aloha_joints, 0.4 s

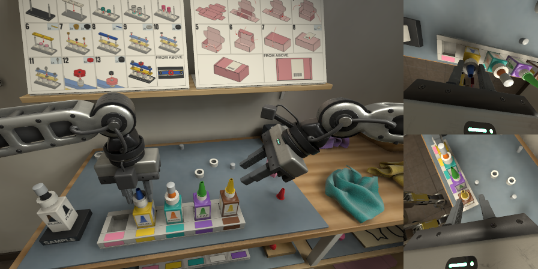R joints 117 69 -116 125 -70 46 -29, 400 -155 169, 25 59 -77, 96 -26 10, 37. L joints 95 34 -90 110 -86 91 76, 395 98 127, 0 0 -100, 0 -100 0, 33. Torso joints 416. Base. Camera 128 -12 452, 84 -11 -53, -13 -99 0
[1.649, 0.595, -1.576, 1.923, -1.496, 1.585, 1.323, 0.30, 2.043, 1.211, -2.031, 2.183, -1.230, 0.806, -0.507, 0.34, 0.416, 0.000, 0.000, 0.000]

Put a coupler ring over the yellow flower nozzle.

[1.635, 0.594, -1.562, 1.927, -1.507, 1.595, 0.367, 0.23, 2.035, 0.879, -2.052, 1.991, -1.510, 0.892, -0.867, 0.39, 0.416, 0.000, 0.000, 0.000]
